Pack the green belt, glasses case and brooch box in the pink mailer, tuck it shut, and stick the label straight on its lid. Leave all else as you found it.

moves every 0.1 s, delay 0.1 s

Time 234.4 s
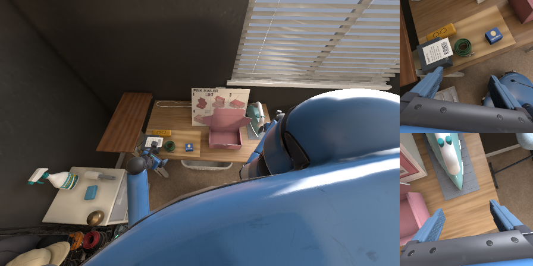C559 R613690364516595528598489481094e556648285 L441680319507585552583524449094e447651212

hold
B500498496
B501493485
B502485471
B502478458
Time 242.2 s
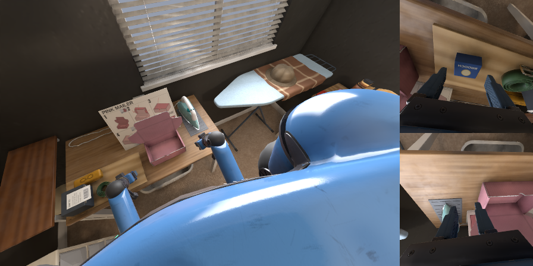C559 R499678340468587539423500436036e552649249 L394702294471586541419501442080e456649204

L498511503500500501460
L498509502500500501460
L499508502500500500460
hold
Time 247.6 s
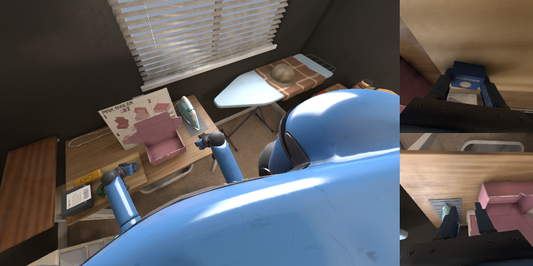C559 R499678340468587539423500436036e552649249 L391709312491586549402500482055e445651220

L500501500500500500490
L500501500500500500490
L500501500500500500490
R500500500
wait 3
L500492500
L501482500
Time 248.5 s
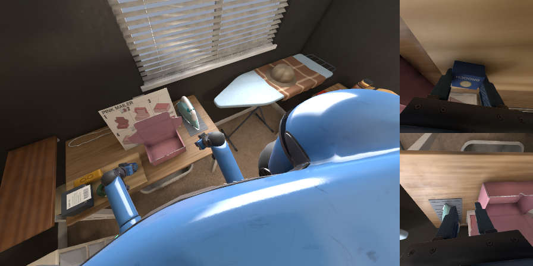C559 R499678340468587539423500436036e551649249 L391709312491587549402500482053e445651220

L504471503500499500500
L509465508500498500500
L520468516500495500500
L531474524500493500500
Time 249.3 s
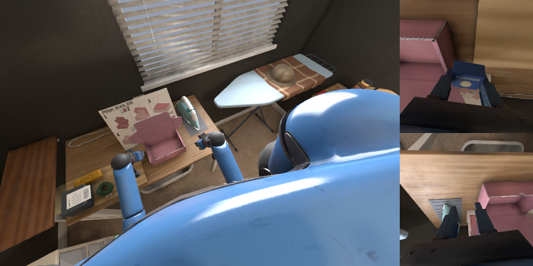C559 R499678340468587539423500436036e551649249 L408688325484587547405499469053e444651223

L537498529500492500500
L534501527500493499500
L526502520500494499500
L517501513500496500500
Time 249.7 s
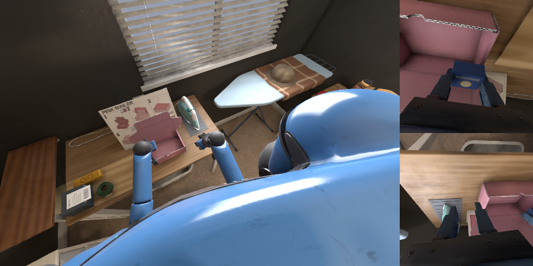C559 R499678340468587539423500436036e551649249 L424687338478586545410500457053e445650233

L508500506
hold
hold
hold
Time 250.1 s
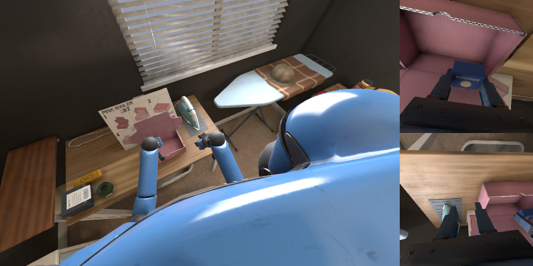C559 R499678340468587539423500436036e551649248 L429688342476586544411500453053e445649237

hold
L500508500
L500517499
L499524499
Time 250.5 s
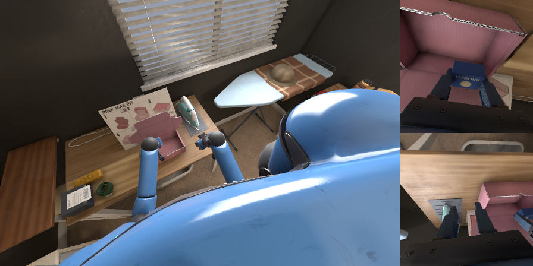C559 R499678340468587539423500436036e551649249 L429689342476587544411500454053e445650237

L500529499
L500530500
L500528500
L500521500
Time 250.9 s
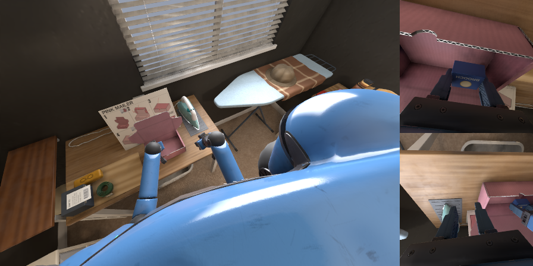C559 R499678340468587539423500436036e552649249 L429701342476587544411499454053e445650236

L500514499
L500510499
L500508500500500500516
L500505500
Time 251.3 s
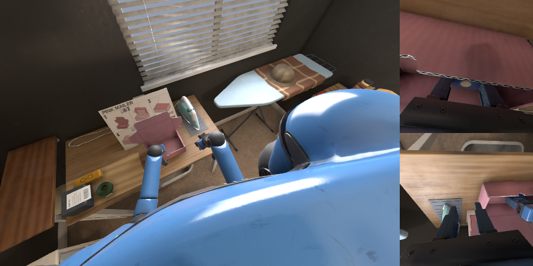C559 R499678340468587538423500436036e552649249 L428709341476586544411500454053e445650236

hold
hold
L501500500
hold
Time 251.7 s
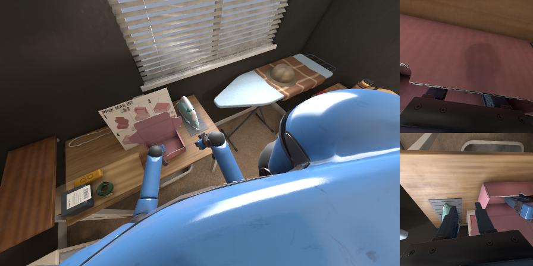C559 R499678340468587538423500436036e552649249 L428710341476586544411500454069e445650236

L500500500
hold
hold
L501491497
L503481494
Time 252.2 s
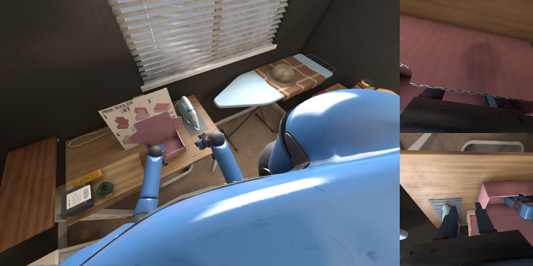C559 R499678340468587538423500436036e552649249 L429710341476587544411499454069e445650236

L505471492
L505463489
L499460484500497499500
L491464479500494499500
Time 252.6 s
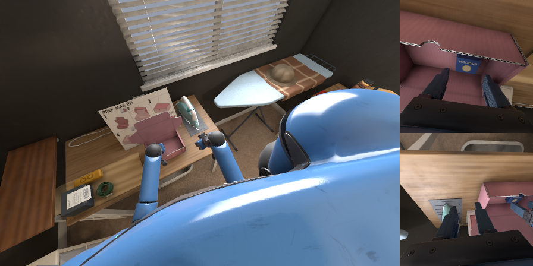C559 R499678340468587538423500436036e551649249 L430696337476586544412500453069e446650232

L477476473499489499500
L465488468499484498524
L459494466499482498500
L458495466498481499500
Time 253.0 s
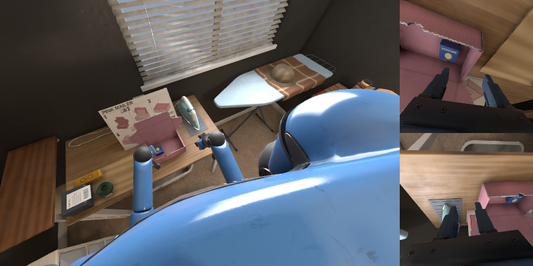C559 R499678340468587538423500436036e551649249 L419687325471587539422502438069e445651225

L459496466498481499500
L459498465498481498500
L459499465498481498500
L459501465499482499500
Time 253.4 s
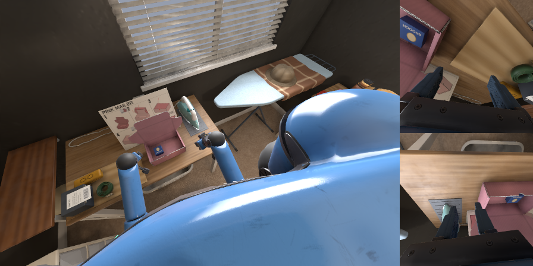C559 R499678340468587538423500436036e551649249 L401685310465589528442502418093e446651220

L459504465499482499500
L459506466498481499500
L460507466498481499500
L461508466498482499500
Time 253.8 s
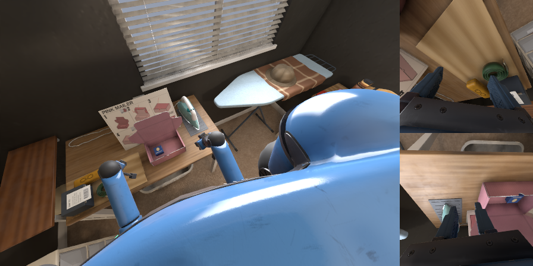C559 R499678340468587539423500436036e551649249 L384687295461591516467502406093e446651218

L462509467498483498500
L465508470499484499500
L474506477499487500500
L483504484499492500500
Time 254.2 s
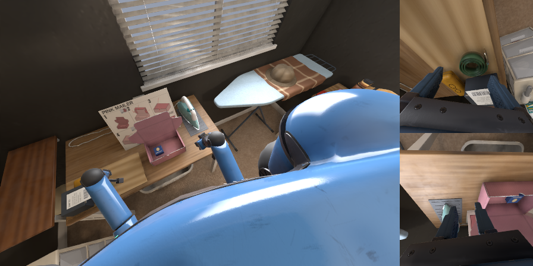C559 R499678340468587538423500436036e552649249 L368691281461592505491501400093e445651220

L491501492499496500500
hold
hold
L500500500500500500500
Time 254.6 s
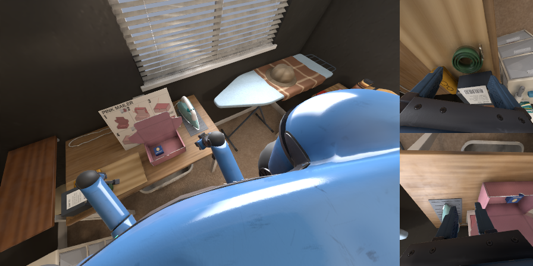C559 R499678340468587539423500436036e552649249 L365691278461592502496500400093e444651221

L500501500
L498506500
L497513499
L495520499
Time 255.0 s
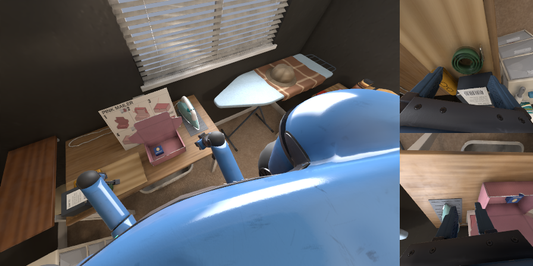C559 R499678340468587539423500436036e551649249 L364693278461592502496500400093e443651221

L494525500
L494524500
L496520500
L497515500
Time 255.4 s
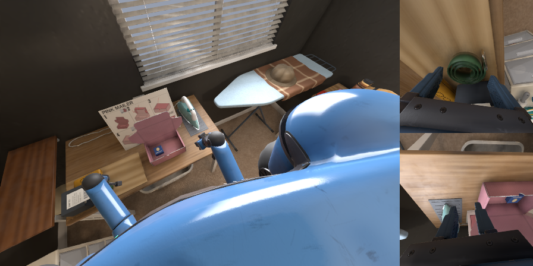C559 R499678340468587539423500436036e552649249 L362704278461592502496500400093e443651222

L497511500500500500460
L498509500500500500460
L498508500500500500460
L498504500500500500460
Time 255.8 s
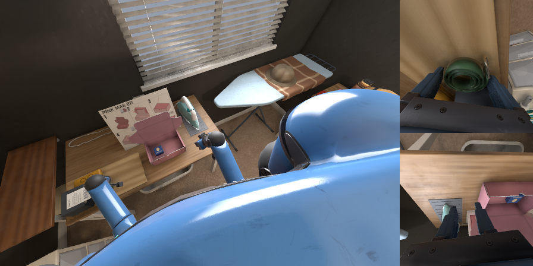C559 R499678340468587539423500436036e551649249 L361709278461592501496500400084e442651222

L500501500500500500460
L500501500500500500490
L500501500500500500490
L500501500500500500490
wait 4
L500492500
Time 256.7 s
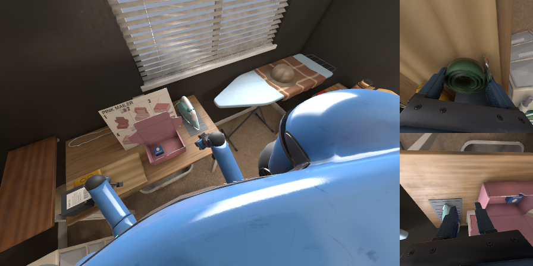C559 R499678340468587539423500436036e551649249 L360709278461592502496500400078e442651223

L501482501500501500500
L506471505500504500500
L513467510500507499500
L522475518499512498500
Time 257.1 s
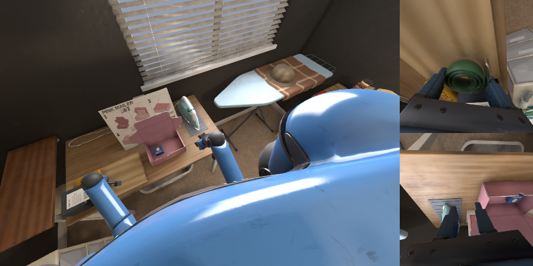C559 R499678340468587538423500436036e552649249 L363700280461592503492500400078e443651222

L529486524499517498500
L531491526499519498500
L532492527499519498500
L532493527499519497500
